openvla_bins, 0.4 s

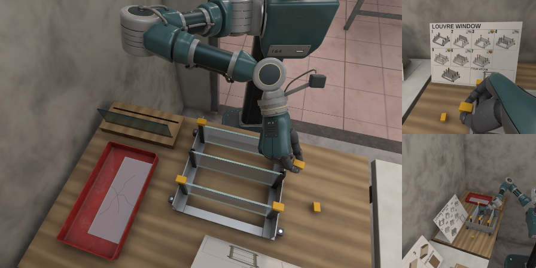R 230 71 570, 61 61 52, -44 79 -42, 5, tips 15 33 124, 15 61 126, 7 45 62, -10 43 56, -22 41 51. Camera 731, -6 -49 -87

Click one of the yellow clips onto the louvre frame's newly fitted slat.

108 137 139 126 116 104 0 128 128 128 128 128 128 128 128 128 128 128 128 128 128 128
